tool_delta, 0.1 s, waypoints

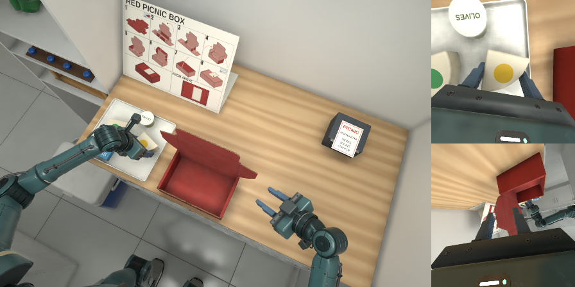R 145 807 127, -57 58 58, -72 -1 -70, 40. L -257 937 327, 22 95 22, 70 0 -71, 72. Base. Camera 967, 0 94 34, 100 0 0

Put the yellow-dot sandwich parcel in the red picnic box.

R499500499500500500500 L505500486501501498498 B500500501
